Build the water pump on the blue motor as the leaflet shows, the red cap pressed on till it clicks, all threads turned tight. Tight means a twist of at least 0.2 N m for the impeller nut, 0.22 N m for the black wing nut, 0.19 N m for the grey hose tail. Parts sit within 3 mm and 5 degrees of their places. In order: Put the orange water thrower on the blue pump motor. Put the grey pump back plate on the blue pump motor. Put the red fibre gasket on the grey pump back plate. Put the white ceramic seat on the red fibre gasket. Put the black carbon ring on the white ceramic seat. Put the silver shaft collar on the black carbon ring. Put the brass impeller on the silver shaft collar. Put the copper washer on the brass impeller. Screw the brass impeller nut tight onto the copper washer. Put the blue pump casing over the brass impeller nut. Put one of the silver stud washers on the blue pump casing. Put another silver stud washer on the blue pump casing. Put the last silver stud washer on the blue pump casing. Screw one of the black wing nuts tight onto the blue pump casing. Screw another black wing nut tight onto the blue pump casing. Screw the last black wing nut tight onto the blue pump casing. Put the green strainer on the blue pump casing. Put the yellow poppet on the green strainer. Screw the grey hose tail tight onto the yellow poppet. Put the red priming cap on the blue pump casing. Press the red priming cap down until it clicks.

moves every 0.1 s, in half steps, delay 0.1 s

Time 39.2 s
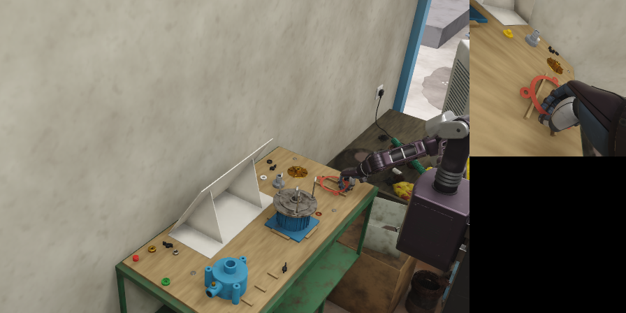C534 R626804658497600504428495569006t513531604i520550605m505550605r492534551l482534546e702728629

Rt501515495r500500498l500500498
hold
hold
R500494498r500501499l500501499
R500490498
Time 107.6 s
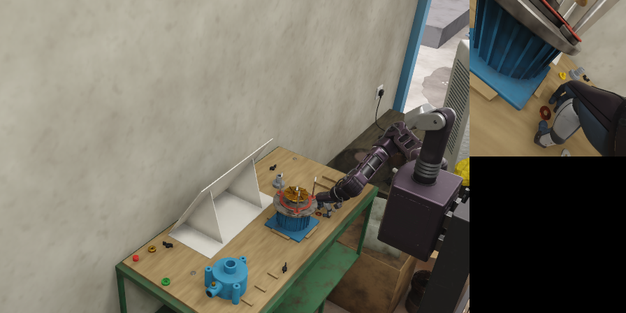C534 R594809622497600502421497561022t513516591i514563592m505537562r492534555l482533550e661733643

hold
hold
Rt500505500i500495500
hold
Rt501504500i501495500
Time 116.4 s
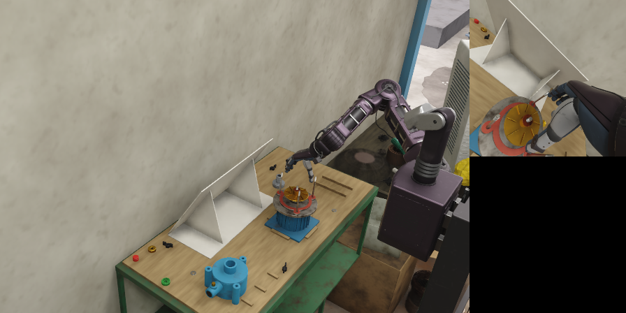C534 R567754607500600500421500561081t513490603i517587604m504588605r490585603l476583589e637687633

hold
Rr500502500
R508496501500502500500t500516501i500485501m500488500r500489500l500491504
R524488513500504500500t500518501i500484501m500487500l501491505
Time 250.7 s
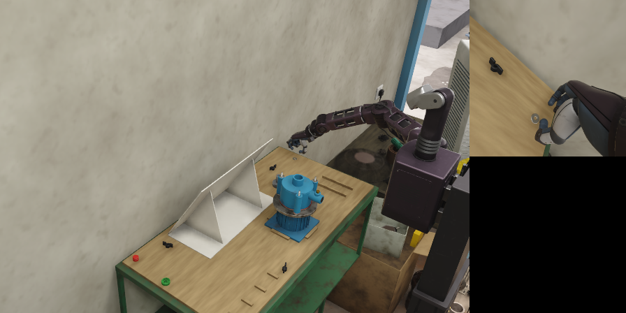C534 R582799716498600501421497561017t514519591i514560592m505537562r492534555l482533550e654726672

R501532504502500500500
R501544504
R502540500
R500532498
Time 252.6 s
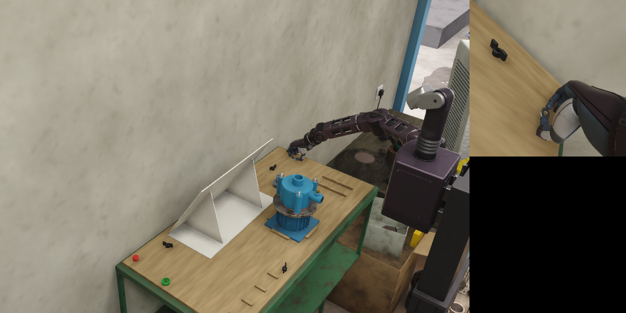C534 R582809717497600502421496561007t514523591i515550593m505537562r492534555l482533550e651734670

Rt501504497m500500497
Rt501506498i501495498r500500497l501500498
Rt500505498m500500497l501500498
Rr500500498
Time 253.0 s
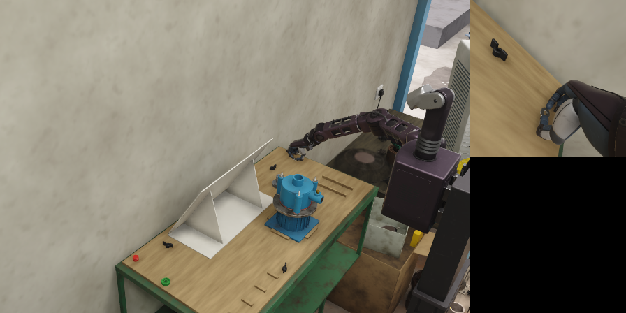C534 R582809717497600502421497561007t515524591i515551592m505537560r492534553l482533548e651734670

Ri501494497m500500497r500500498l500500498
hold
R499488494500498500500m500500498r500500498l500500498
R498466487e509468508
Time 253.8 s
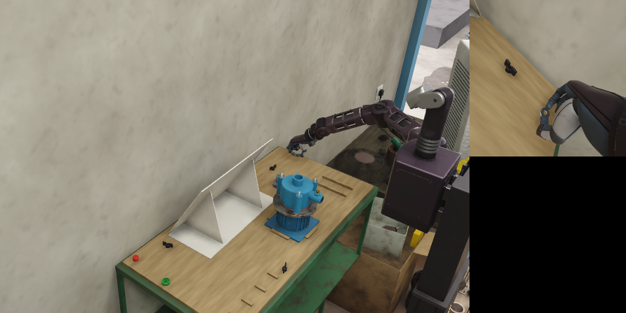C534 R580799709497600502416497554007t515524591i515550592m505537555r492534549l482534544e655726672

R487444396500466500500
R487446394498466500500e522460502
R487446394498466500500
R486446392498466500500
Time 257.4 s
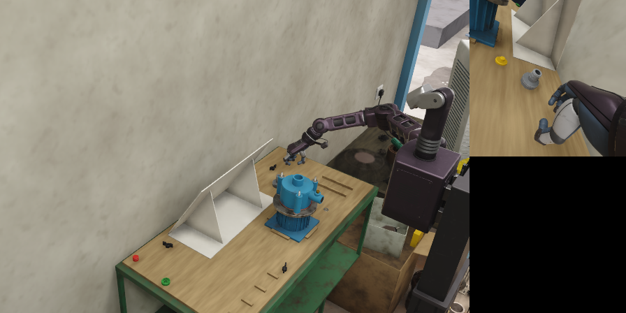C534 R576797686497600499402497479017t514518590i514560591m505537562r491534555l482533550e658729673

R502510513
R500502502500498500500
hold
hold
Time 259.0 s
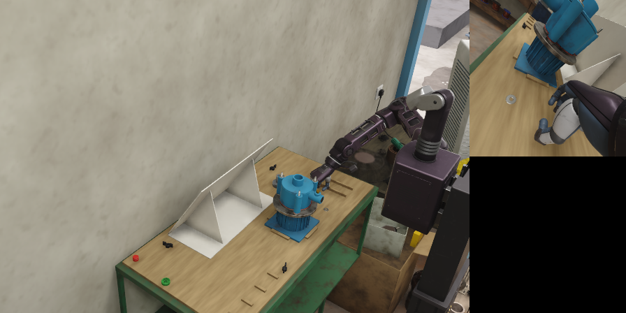C534 R597799640497600499412497453017t514518590i514560591m505537562r491534555l482533550e671723674

R527500434498490500500
R519500451500492500500
R509500473
R502500488
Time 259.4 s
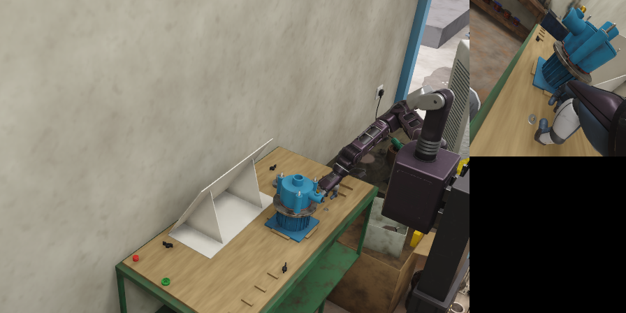C534 R602799629497600499415497447017t514518590i514560591m505537562r491534555l482533550e672726674

hold
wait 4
R498502498
hold
hold
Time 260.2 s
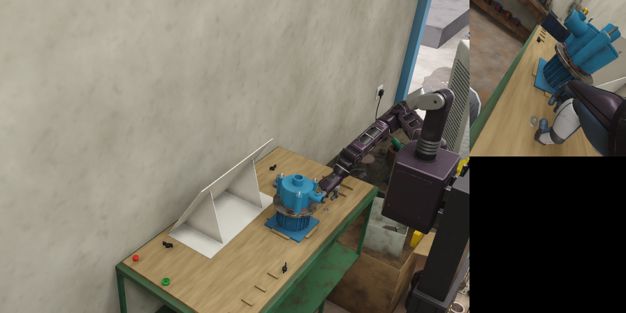C534 R602799628497600499415497447017t514518590i514560591m505537562r491534555l482533550e672727674

hold
R500516500
R501534504
R499544504
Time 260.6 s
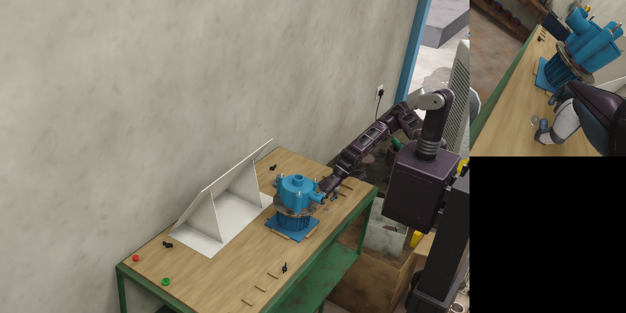C534 R602801628497600499415497447017t514518590i514560591m505537562r491534555l482533550e672727674

R500542500
R498532498
R500522498500500500500
R500512498
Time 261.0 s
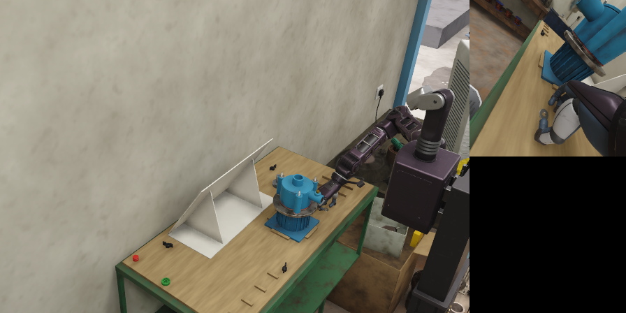C534 R602809629497600499415497447017t514518590i514560591m505537562r491534555l482533550e671732674

hold
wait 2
Rt500504500i500495500
hold
Rt500504500i500495500
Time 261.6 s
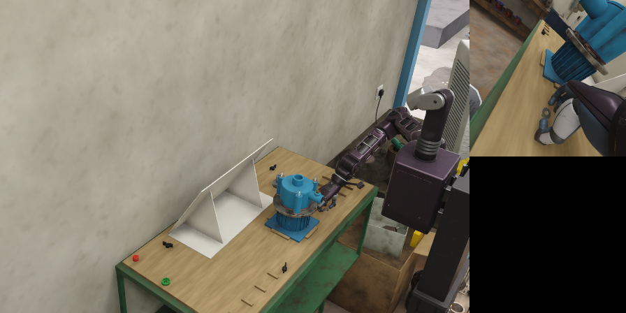C534 R602810629497600499416497447016t514519590i514559591m505537562r491534555l482533550e670733673

Ri500495500
Rt500502500i500495500
Rt500502500i500495500
Rt500503500i500495500
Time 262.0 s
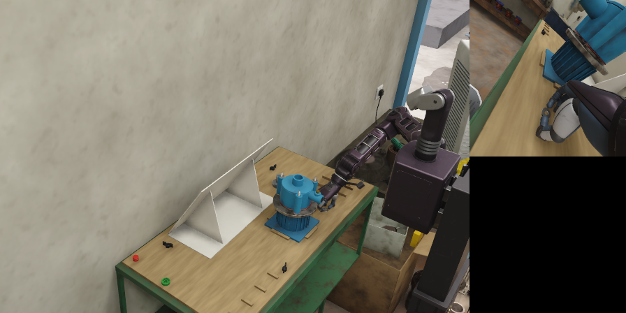C534 R602810629497600499416497447008t514523590i515552592m506537562r491534555l482533550e670733673

Rt500500499i500499500
Rt501503499i501497498m500500499r500500499l500500499
Rt501504498m500500497r500500497l500500498
Rt501505499i501495498l501500498
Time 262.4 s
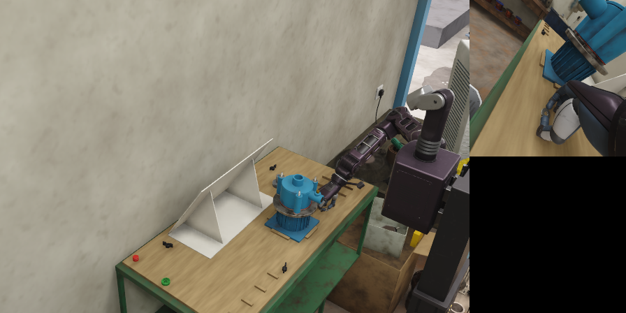C534 R602810629497600499415497447008t514524590i515551592m506537562r491534555l482533550e670733673

Rm500500497l501500498
Rt500504498m500500497r500500498l501500498
Rr500500498
Rm500500497r500500498l500500498
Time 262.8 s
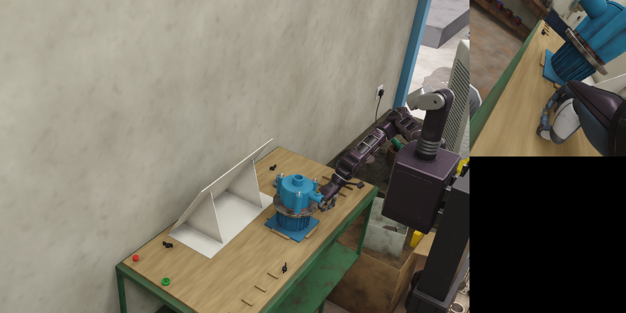C534 R602809629497600499415497447007t515524591i515551592m506537558r492534552l482533547e670733673

R498496498
R498478498
R497454495m500500499r500501498l500501499
R494424491500502500500
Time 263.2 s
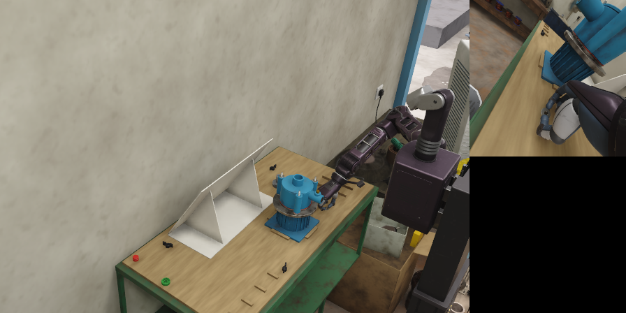C534 R602807629497600499416497447007t515524591i515551592m506537555r492534550l482533545e671732674

R490404488
R487392483500504498500e503438505
R483388481500504500500
R481390480500504500500
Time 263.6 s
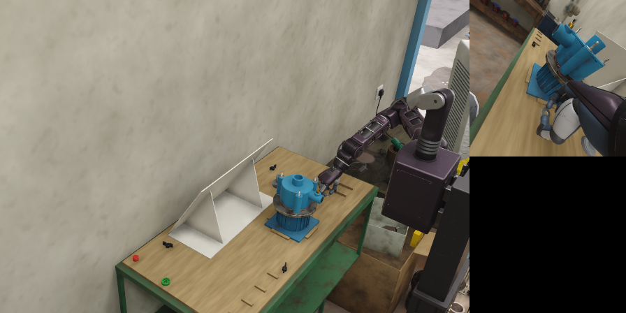C534 R600788627497600499414497448007t515524591i515551592m506537555r492535549l482534544e672723674

R481390480500504500500
R480390478500504498500
R477396473500506500500e479438492
R461414458500510500500
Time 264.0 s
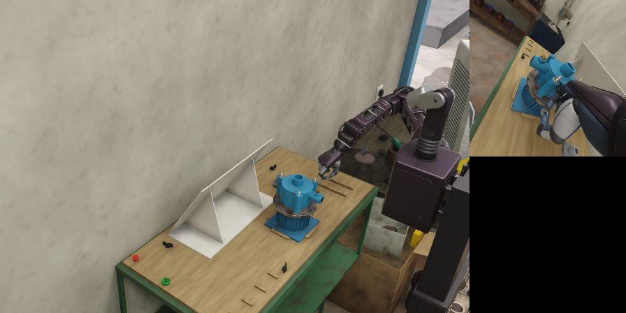C534 R596765623498600499413497451007t515525591i515551592m506537555r492535549l482534544e670711674

R444434441500516500500
R430458428500518500500
R423476420500520500500
R421490420500520500500e380474455
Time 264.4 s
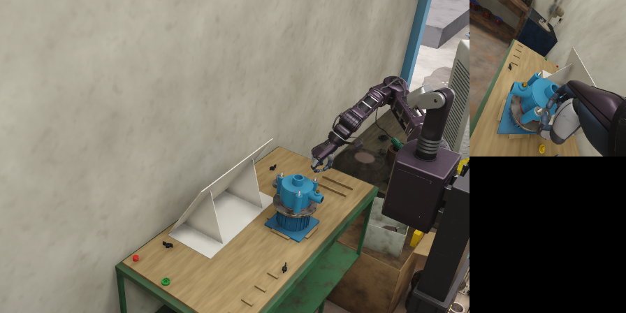C534 R585753611497600499408497461007t515525591i515551592m506537555r492535549l482534544e656700670

R425498421500520500500e388480448
R434502429500520502500
R444504439500516502500
R458504453500512502500
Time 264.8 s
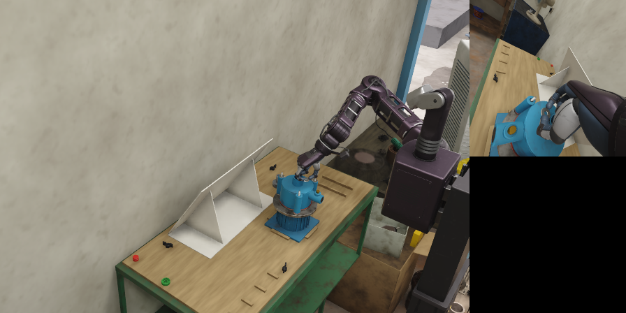C534 R571753597498600500404498474007t515525591i515551592m506537555r492535549l482534544e632696660

R470504466500508500500
R483502481
R496500491500502500500
hold
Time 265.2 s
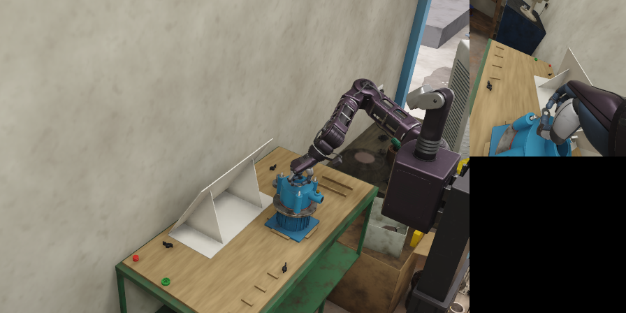C534 R565754591498600500402498478007t515525591i515551592m506537555r492535549l482534544e623697654

R502500498500500502500
hold
hold
hold
R503508494496500501500
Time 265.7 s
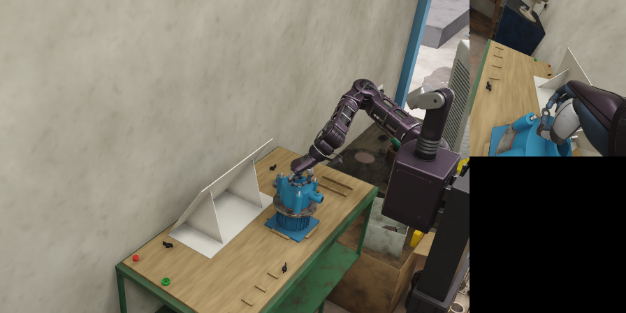C534 R565754591497600499402497478007t515525591i515551592m506537555r492535549l482534544e623697654

R504516491491500502500
R504520491
R501518494
R501512496
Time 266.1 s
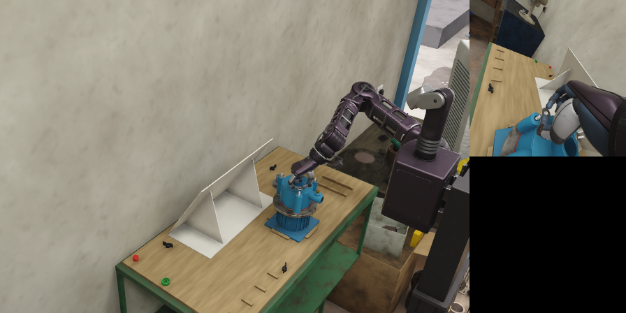C534 R566757590496600495402495479007t515525591i515551592m506537555r492535549l482534544e623700655

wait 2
R500500498
hold
R500502498498500500500
hold
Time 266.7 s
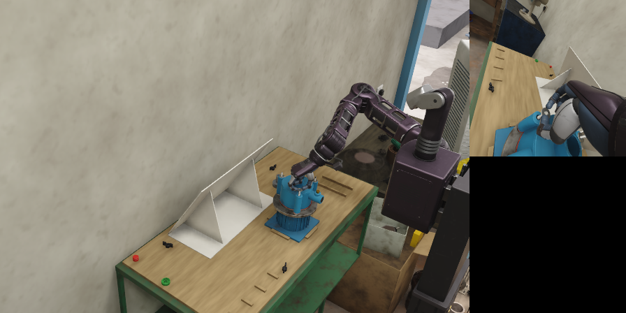C534 R566758590496600495402495479007t515525591i515551592m506537555r492535549l482534544e623702655

R500504498498500502500
R500506498
R500508498
R500506498
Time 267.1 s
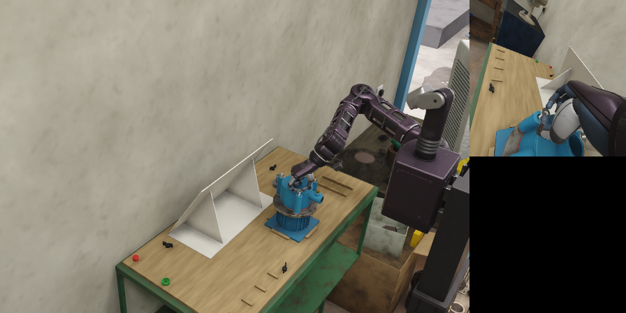C534 R566759590495600494402494479007t515525591i515551592m506537555r492535549l482534544e623703656

R500508498
R500512498e496504497
R500514498t500502499i500497498e496502497
R499514496t499500500i500499500
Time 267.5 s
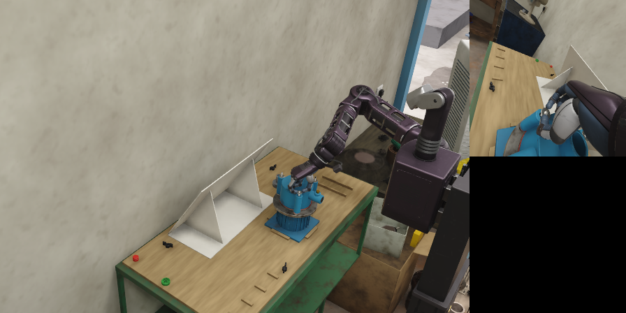C534 R566761590495600494402494479007t515524591i515551592m506537555r492535549l482534544e623704656

R501510496t500498500i500502500
Rt500495500i500505500
R500500498t499494500i499509500m500500502r500500502l500500501
Rt499497500m500499505l500499502
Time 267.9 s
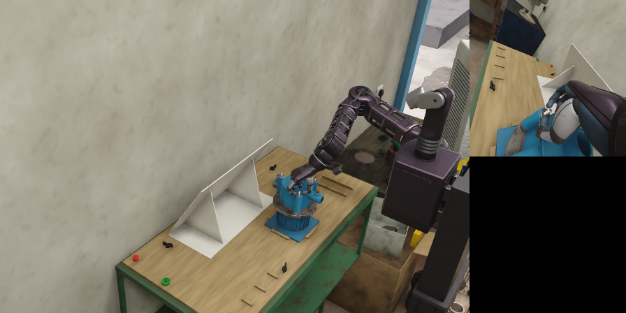C534 R566763590495600494402494479012t514521591i515554592m506537555r492535549l482534544e623705656

Ri499503500m500500505r500499505l501498503
Ri500500499m500500505
Ri500500499r500500504l501499502
R500496498502500498500r500500502
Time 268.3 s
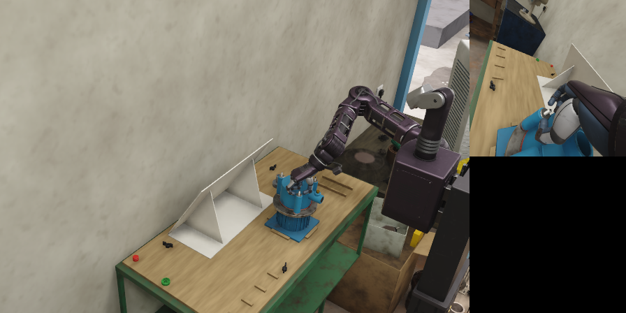C534 R566763590495600494402494479016t514519591i514559592m506537561r492533553l482532548e623705656

R499482496507500495500l500500501
R497466495512500490500m500500501r500500501
R499458496l500500501
R501460496
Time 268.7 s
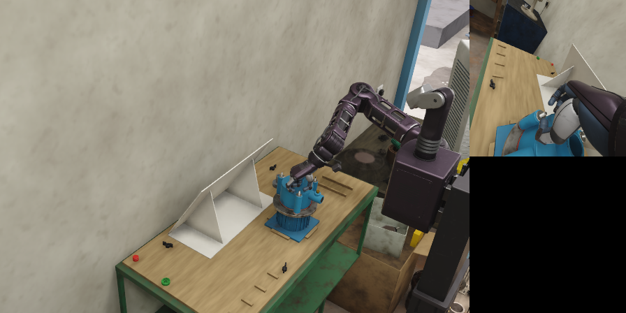C534 R566758590500600499402499479016t513519591i514559591m506536562r492534555l482532549e622701654

R501474496l500501501
R500490498
hold
hold
Rt501500501i500501502
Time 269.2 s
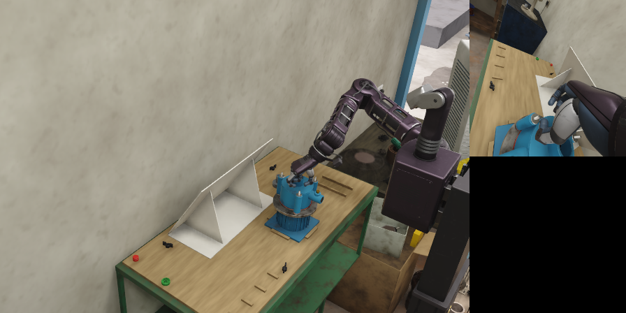C534 R566754590500600499402500479016t513519591i514559591m506536562r492534556l482533550e622696653

Rt501495507i499507509
Rt500485513i498518513
Rt501475511i499523509
Rt499478505i500518503
Ri501511499
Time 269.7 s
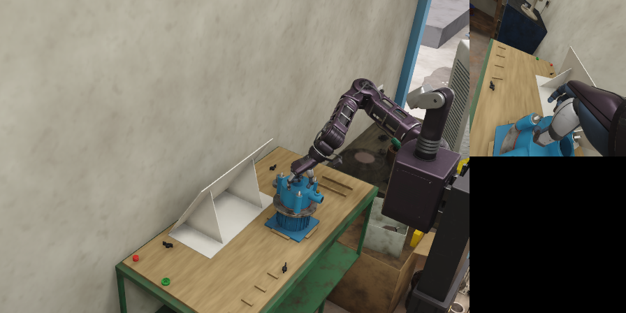C534 R566754590500600499402500479040t514504603i512578604m506536562r492534556l482533550e622696653

Rt498493499
hold
hold
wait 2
R500496500502502500500t500501501i499498501
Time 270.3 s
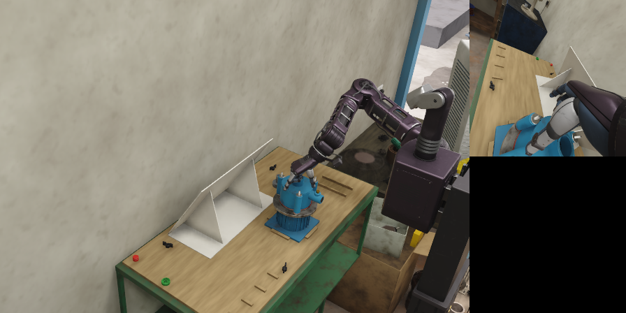C534 R566754590500600499402500479061t512489603i513589604m506536562r492534556l482533550e622696653

R500482512502504500500t500512502i499482502
R496466530500510500500t500512501
R494458562500518500500t500511501
R492460588500526500500i500491499
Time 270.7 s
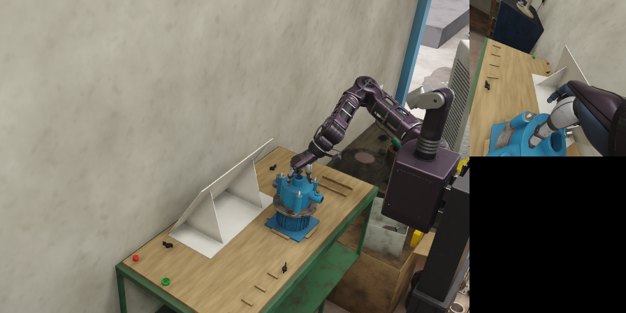C534 R565750594500600500401500483043t512499605i512573606m506536562r492534556l482533550e624694654

R490464606500530500500t500504499i500489500e559484531
R490466610500534500500t500503498i500489500
R489466612502534500500t500507499i500495500
R489468612502534498500t500509500i500496500
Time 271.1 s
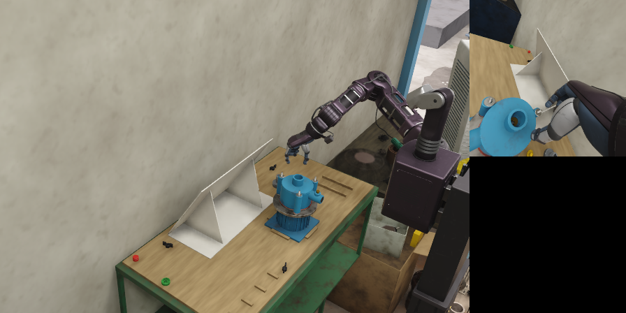C534 R563743616500600499400500505030t512506605i512561605m506536562r492534556l482533550e635692660

R489470612502534498500t500511500
R489474612500534500500t500501500i501497500
R489488612502532500500t500505499i501493498m500500498r500500498l500500499
R490508610502532500500t500505500i500500499m499500500r499500500l501500500e516510511
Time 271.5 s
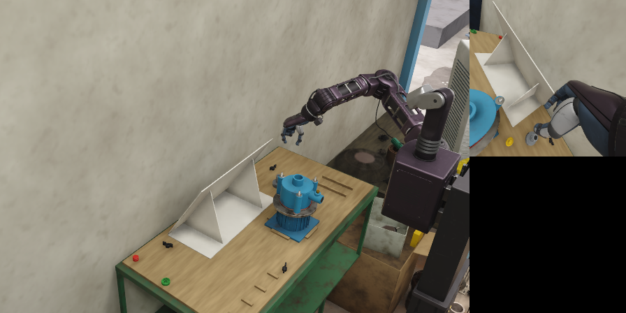C534 R561737639500600499404500527021t512514605i513558605m506536562r492534556l482533550e643692664

R490540598502530500500t500505500i500502500r500500501l500500501e508522512
R490566584502526500500t500501500i500501501m500500501r500500501l500500501e502534513
R492588576502524500500t500504499i500495499m500500499r500500499l500500499e497548514
R493592570502522500500t500503500i500499500m501500500r500500499l500500499e492548511
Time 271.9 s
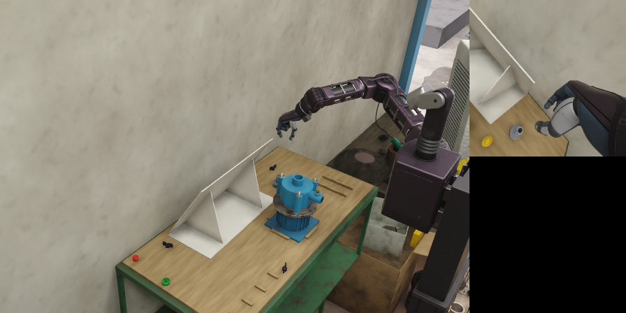C534 R559746658501600500411501546015t513519604i513557605m505536562r492534556l482533550e645696666

R493594568500520500500t500501500i500503500m500500501e492548509
R494594566500520500500m500500501r500500501l500500501
R493594568502520500500
R494594566502520502500
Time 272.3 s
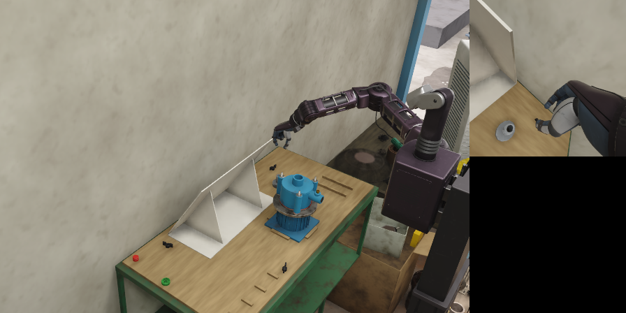C534 R558766673501600499419501558014t513521604i513558605m505536563r492534555l482533550e643706668

R494592566502520502500
R496590564502520500500
R495582558502518500500e470552488
R495570550502516500500e474544485
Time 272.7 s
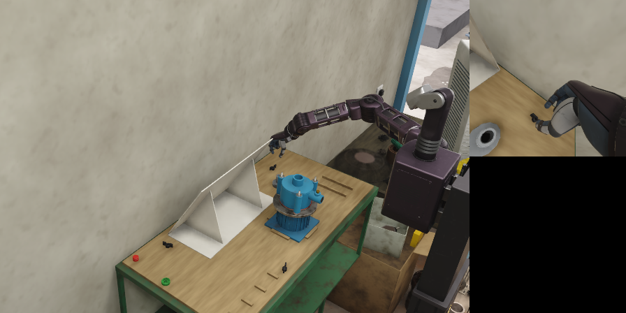C534 R557784687501600500427501569014t513520604i513559605m505536563r492534556l482533550e639718667

R495552538502512502500e476538487
R497536526502508500500e482526488
R498518512500504500500
R500504502
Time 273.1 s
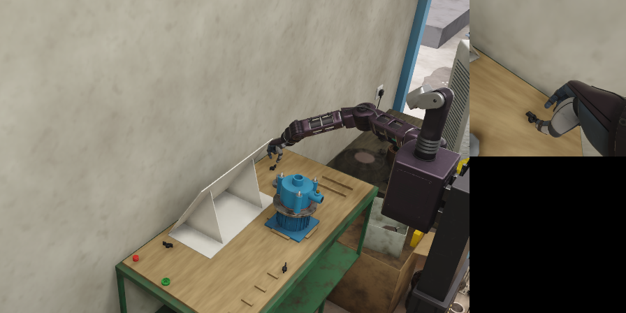C534 R556795694501600500433500574014t513520604i513559605m505536563r492534556l482533550e634726665

hold
hold
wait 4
R499496496
hold
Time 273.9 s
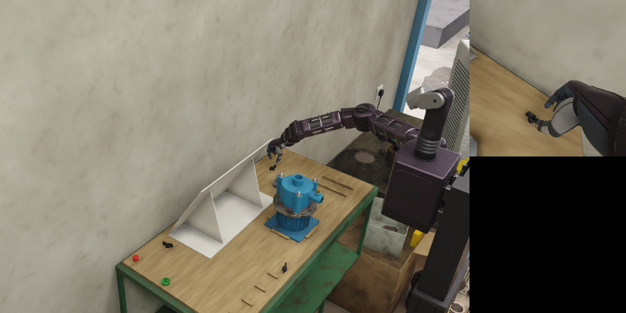C534 R556795695500600500433500574014t513520604i513559605m505536563r492534556l482533550e634726664

hold
hold
R502522500
R504544503
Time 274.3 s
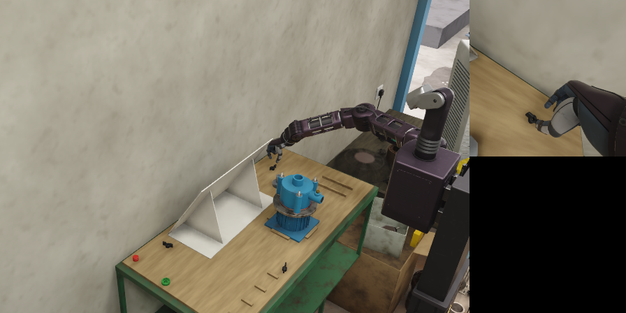C534 R556795694500600500433500574014t513520604i513559605m505536563r492534556l482533550e633726664

R504552503
R502538500
R500522498
R501512496t500505500i500497500
